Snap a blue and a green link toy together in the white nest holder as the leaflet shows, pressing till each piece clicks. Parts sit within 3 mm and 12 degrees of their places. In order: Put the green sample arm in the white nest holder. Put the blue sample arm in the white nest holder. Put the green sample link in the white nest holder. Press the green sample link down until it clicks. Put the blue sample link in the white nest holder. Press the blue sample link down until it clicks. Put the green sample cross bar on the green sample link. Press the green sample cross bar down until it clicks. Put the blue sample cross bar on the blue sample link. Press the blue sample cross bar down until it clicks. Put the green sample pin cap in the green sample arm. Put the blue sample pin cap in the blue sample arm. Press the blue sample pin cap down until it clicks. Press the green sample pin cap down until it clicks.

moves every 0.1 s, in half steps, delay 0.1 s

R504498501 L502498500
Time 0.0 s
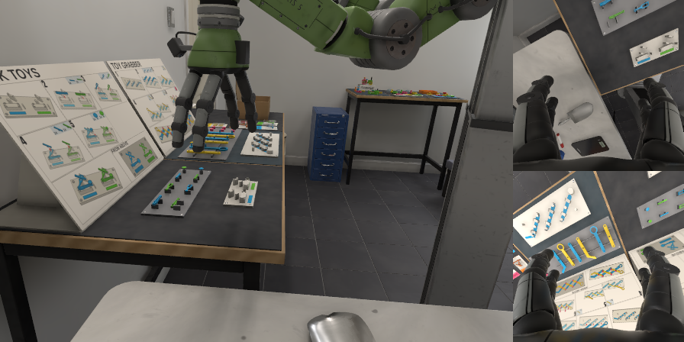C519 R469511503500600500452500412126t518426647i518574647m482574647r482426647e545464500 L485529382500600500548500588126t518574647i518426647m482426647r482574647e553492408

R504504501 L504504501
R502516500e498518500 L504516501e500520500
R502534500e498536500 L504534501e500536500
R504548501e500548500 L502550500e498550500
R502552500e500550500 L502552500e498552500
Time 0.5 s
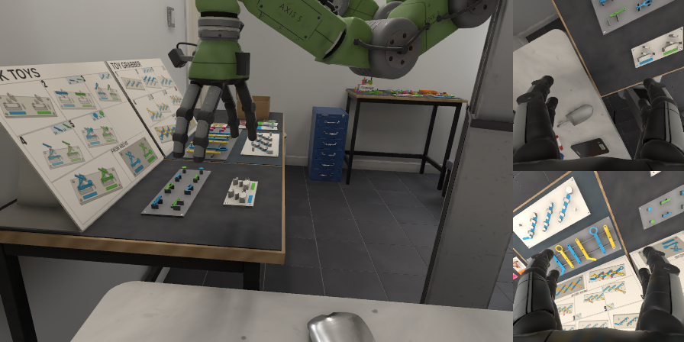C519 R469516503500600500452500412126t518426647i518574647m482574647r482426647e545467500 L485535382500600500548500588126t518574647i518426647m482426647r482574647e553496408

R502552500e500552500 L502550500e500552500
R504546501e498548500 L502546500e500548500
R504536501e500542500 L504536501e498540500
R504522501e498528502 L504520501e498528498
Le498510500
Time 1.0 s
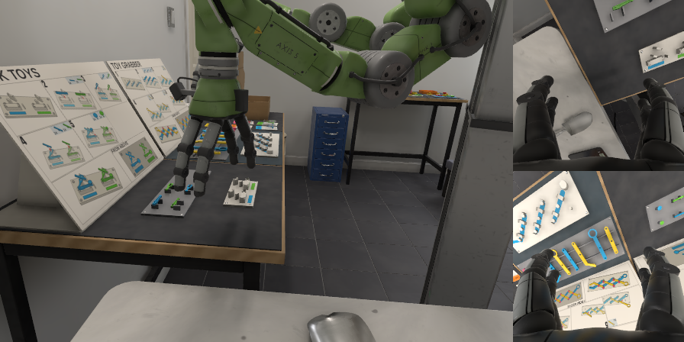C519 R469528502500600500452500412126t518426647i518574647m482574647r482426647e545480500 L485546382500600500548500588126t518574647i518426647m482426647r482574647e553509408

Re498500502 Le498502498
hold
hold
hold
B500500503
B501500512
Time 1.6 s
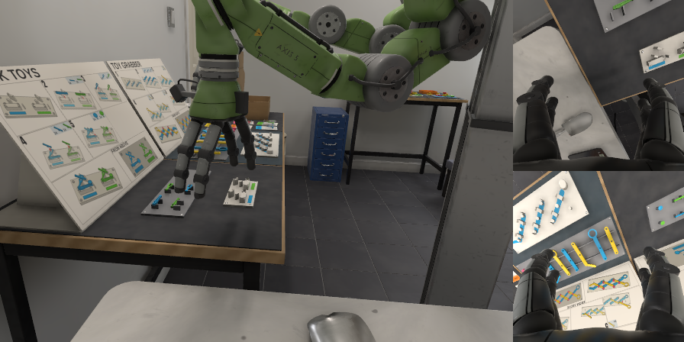C519 R469529502500600500452500412126t518426647i518574647m482574647r482426647e545481500 L485547382500600500548500588126t518574647i518426647m482426647r482574647e553510408

B503500526
B504500539
L500500500 B505501550
R502498501 B506501560
B507501569
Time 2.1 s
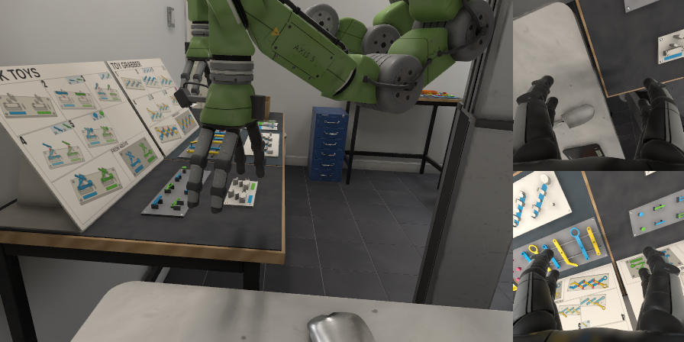C519 R461529487500600500463500407126t518426647i518574647m482574647r482426647e538481494 L492547369500600500537500593126t518574647i518426647m482426647r482574647e556510404

B507501576
B508501579
B508501581
B508501581
B508502579
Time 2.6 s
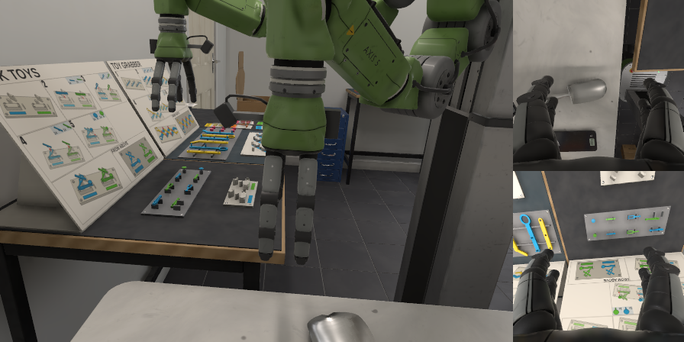C519 R452528448500600500490500401126t518426647i518574647m482574647r482426647e523481477 L513547343500600500510500599126t518574647i518426647m482426647r482574647e564510394

B507501574
B506501567
B506501558
B505501548
B504500536
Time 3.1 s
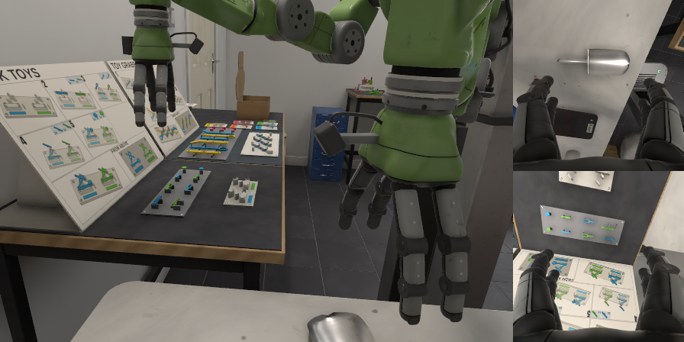C519 R452528413500600500514500401126t518426647i518574647m482574647r482426647e515481457 L537547326500600500486500599126t518574647i518426647m482426647r482574647e575510387

B502500523
hold
hold
L502498503
hold
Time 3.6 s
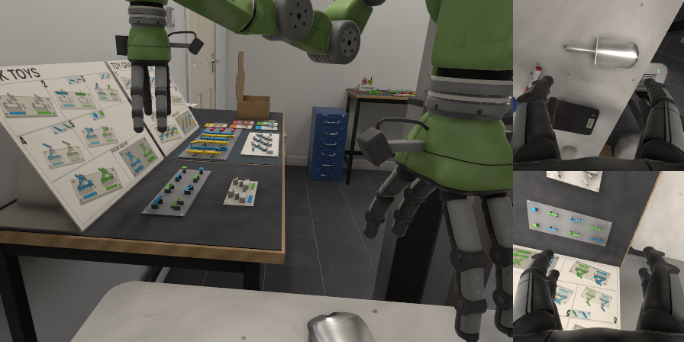C519 R453528405500600500519500402126t518426647i518574647m482574647r482426647e513481451 L543547323500600500480500598126t518574647i518426647m482426647r482574647e578510386

hold
hold
hold
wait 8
R505500506500488500500t500505500i500495500m500495500r500505500
R507504509502476499500t500511500i500489500m500489500r500511500
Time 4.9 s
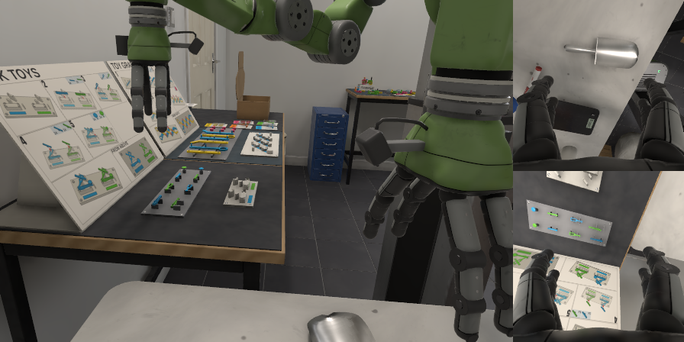C519 R453528405500600500519500402126t518426647i518574647m482574647r482426647e513481451 L543547323500600500480500598126t518574647i518426647m482426647r482574647e578510386

R509510511503464498500t500511500i500489500m500489500r500511500e501502502
R510516513505456496500t500509499i500489499m500489499r500511499e500508500
R511520514505452496500t500506500i500489500m500489500r500511500
R509522515505452496500t500505500i500489500m500489500r500511500
R508522514505452496500t500506500i500488500m500488500r500512500e503510500
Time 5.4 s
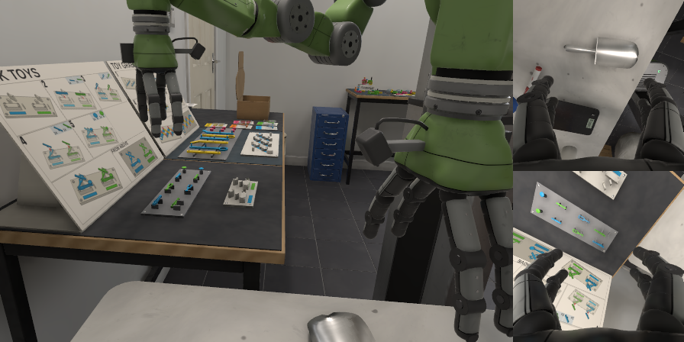C519 R455532407502600503549502413100t518441647i518557647m482557647r482443647e514482452 L543547323500600500480500598126t518574647i518426647m482426647r482574647e578510386

R508524514505452496500t500507500i500489498m500489498r500511498e503512500
R509526511505452496500t500508500i500489493m500489493r500511493e503514500
R509526511503452498500t500508500i500495496m500495496r500505496e503518500 Le499498498
R507528512503452498500t500509498i500497496m500497496r500503496e504516502
R507528512505452496500t500509494e504510502
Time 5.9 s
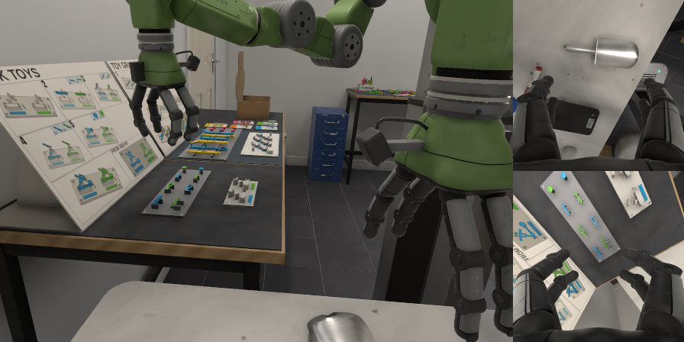C519 R457538410503600508581502442072t518452647i518540642m482540642r482460642e515486452 L543547323500600500480500598126t518574647i518426647m482426647r482574647e578510386

R507528509505452496500t500499501i500494498m500494498r500506498e504508499
R507532509505452496500t500501498i500500499m500500499r500500499e504518499 Le499498498
R506530508503458498500t500503499i500498500m500498500r500502500e506524501 Le500496500
R503526508503466498500t500509497i500494499m500494499r500506499e503520500 Le500496500
R504518505502476499500t500502497i500502500m500502500r500498500
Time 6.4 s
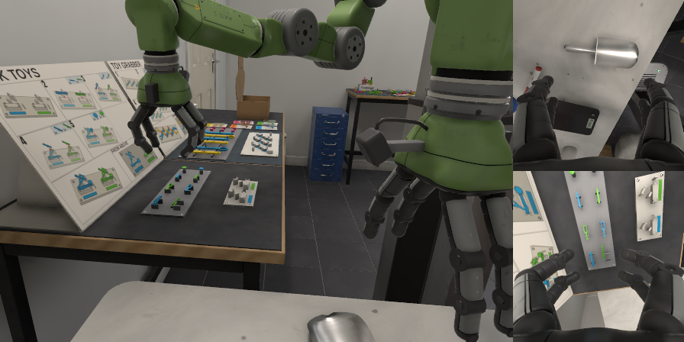C519 R458546412502599513598501480062t518459643i518537640m482537640r482463640e517490453 L543547323500600500480500598126t518574647i518426647m482426647r482574647e578510386

R504512505500486500500i500503500m500503500r500497500
R502506503500492500500
hold
hold
hold
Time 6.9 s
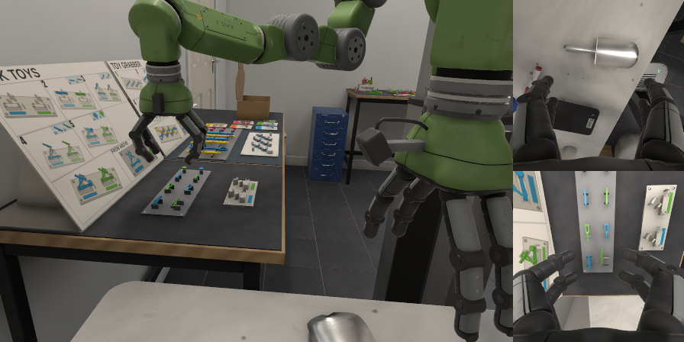C519 R458549413501599514600500493061t518461640i518538640m482538640r482462640e517491453 L543547323500600500480500598126t518574647i518426647m482426647r482574647e578509386

hold
R502498503
R504498505
hold
R502498503
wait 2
R506518508506512498500t500504495i500495493m500495493r500505493
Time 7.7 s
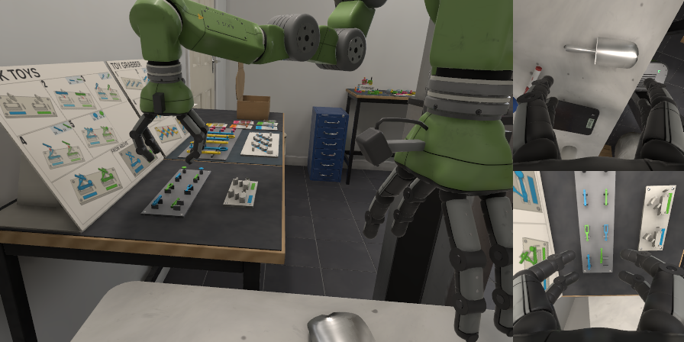C519 R459549413501599514600500493061t518461640i518539640m482539640r482461640e518491453 L543547323500600500480500598126t518574647i518426647m482426647r482574647e578509386

R511540514513522497500t500511490i500489491m500489491r500511491
R514558517516528498500t500511491i500489492m500489492r500511492
R514564517516528498500t500507495i500490496m500490496r500510496
R510556513512522499500t500503499i500491499m500491499r500509499
R507542509507514499500t500502500i500488500m500488500r500512500
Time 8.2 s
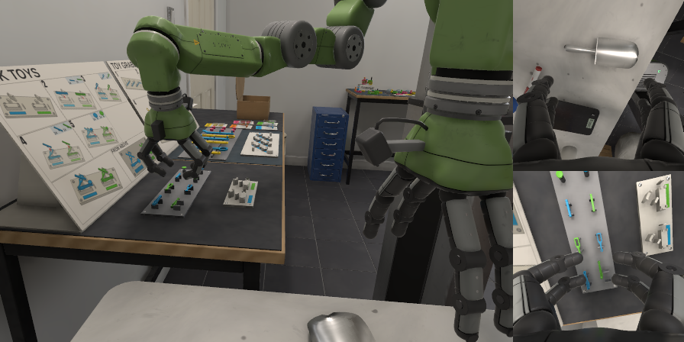C519 R461562416507597525596500473036t518473630i518525631m482525631r482475631e516495451 L543547323500600500481500598126t518574647i518426647m482426647r482574647e578509386

R505522506503508500500t500503500i500493500m500493500r500507500
Rt500503500i500495500m500495500r500505500
R501498502500500500500t500507500i500497500m500497500r500503500
Ri500497500m500497500r500503500
Rt500505500
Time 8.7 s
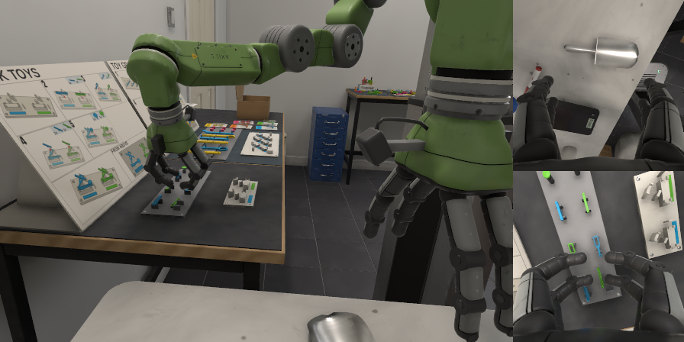C519 R462566417509596527595500469020t518479631i518515631m482515631r482485631e515497450 L543547323500600500480500598126t518574647i518426647m482426647r482574647e578509386

Rt500505500
Rt500501500
R502498503t500502499i500496498m500496498r500504498
Rt500502500i500500499m500500499r500500499
Rt500502499i500498499m500498499r500502499
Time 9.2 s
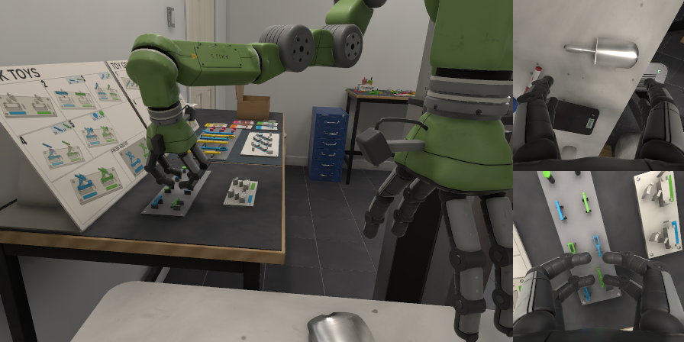C519 R462566417509596527595500469012t518484630i518512630m482512630r482488630e515497450 L543547323500600500480500598126t518574647i518426647m482426647r482574647e578509386

R501500502t500502500i500502501m500502501r500498501
R503506500506500498500
R503514500512500496500
R504516502510498497500
R504518502
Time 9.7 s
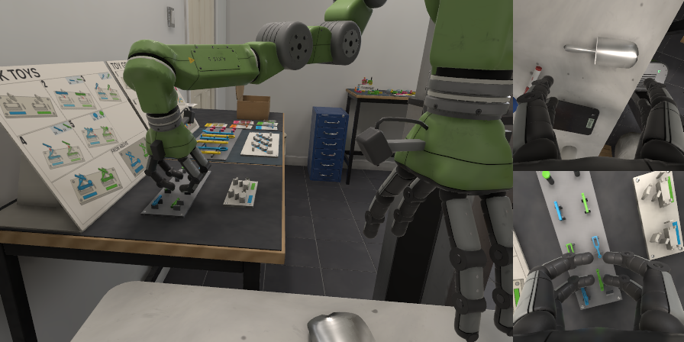C519 R462568417511594532595500469011t518486630i518514630m482514630r482486630e513496447 L543547323500600500480500598126t518574647i518426647m482426647r482574647e578509386

R502518503
R501516502500500500500
R501512502
R501508502
hold
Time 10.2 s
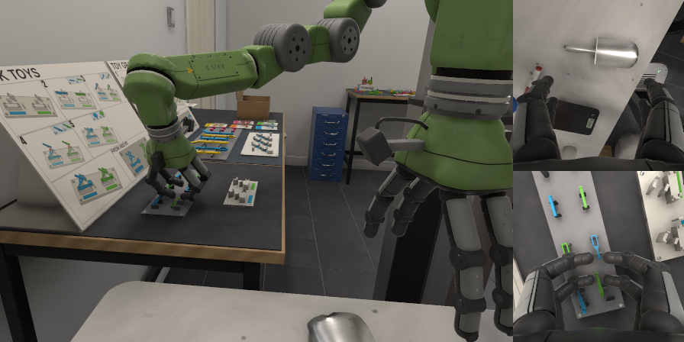C519 R462572417511594533595500470011t518486630i518514630m482514630r482486630e512497446 L543547323500600500480500598126t518574647i518426647m482426647r482574647e578509386

hold
hold
Rt500503500i500497500m500497500r500503500
Rt500505500i500495500m500495500r500505500
hold
Rt500504500i500495500m500495500r500505500
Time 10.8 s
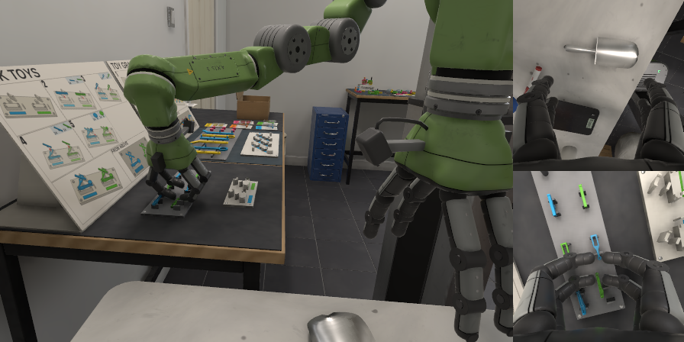C519 R462572417511594533595500470007t518489630i518512630m482512630r482488630e512497446 L543547323500600500480500598126t518574647i518426647m482426647r482574647e578509386

Rt500503500i500495500m500495500r500505500
Rt500503500i500495500m500495500r500505500
Rt500501500i500499500m500499500r500501500
Rt500500499i500497498m500497498r500503498
Rr500503497
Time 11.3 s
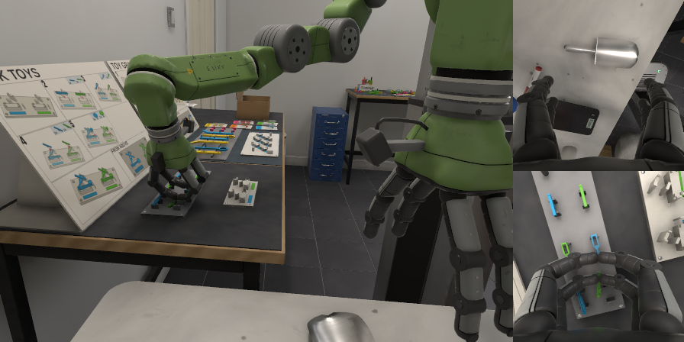C519 R462572417511594533595500470000t518493631i518507631m482507631r482493632e512497446 L543547323500600500480500598126t518574647i518426647m482426647r482574647e578509386

Ri500498498
Rm500497498
hold
R502494503
R502486503
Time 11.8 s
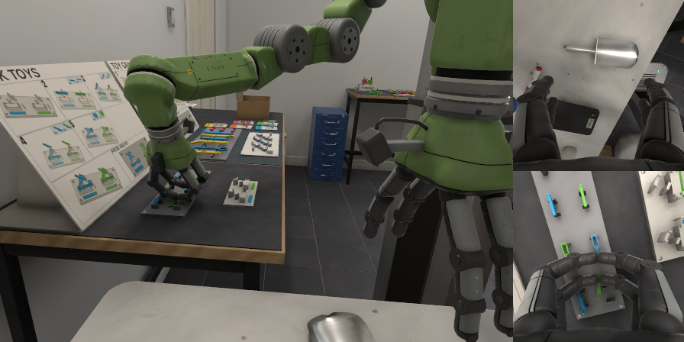C519 R462572417511594533595500470000t518492630i518506630m482507631r482492631e512497446 L543547323500600500480500598126t518574647i518426647m482426647r482574647e578509386

R501472502e501496502 Le499498498
R504462505 Le499504498
R523464520503496500500
R549474540504490499500
R574484559509486498500
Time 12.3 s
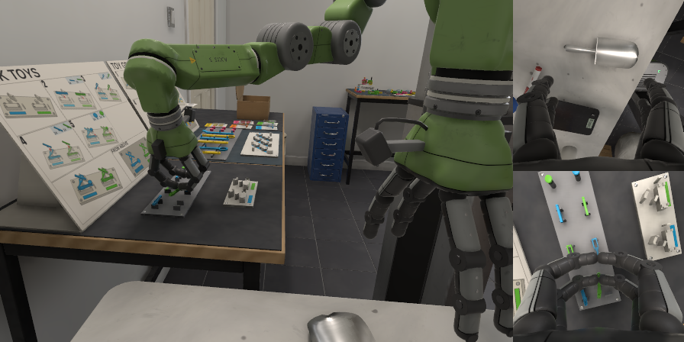C519 R463566418510594533596500470000t518492630i518506630m482507631r482492631e515496448 L542547323500600500481500598126t518574647i518426647m482426647r482574647e578510386

R591486571510482497500
R599494578510482497500
R599498578510482497500
R586504568512484496500e573510557
R569506556510486497500e557516547
